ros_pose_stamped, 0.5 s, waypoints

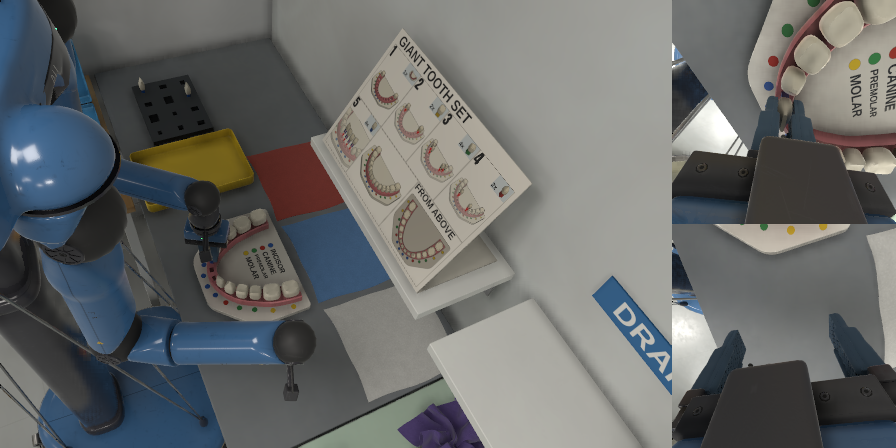R 340 -264 138, 2 36 -93, 100 -5 0, 94. L 273 47 71, 0 0 -100, 90 -44 0, 15. Base. Camera 163 -695 1252, 30 50 -81, 92 -38 10
right_pose: {position: {x: 0.3396, y: -0.2635, z: 0.1385}, orientation: {x: -0.714, y: -0.676, z: -0.133, w: 0.125}}
right_gripper: {position: 0.0940}
left_pose: {position: {x: 0.2729, y: 0.0466, z: 0.0714}, orientation: {x: -0.849, y: -0.529, z: 0.000, w: 0.001}}
left_gripper: {position: 0.0146}
base: {forward: 0.0000, left: 0.0000, turn_left: 0.000}

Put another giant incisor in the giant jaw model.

right_pose: {position: {x: 0.3395, y: -0.2637, z: 0.1387}, orientation: {x: -0.714, y: -0.676, z: -0.133, w: 0.126}}
left_pose: {position: {x: 0.2731, y: 0.0466, z: 0.0665}, orientation: {x: -0.849, y: -0.529, z: 0.000, w: 0.001}}
left_gripper: {position: 0.0000}
base: {forward: 0.0001, left: 0.0001, turn_left: 0.000}
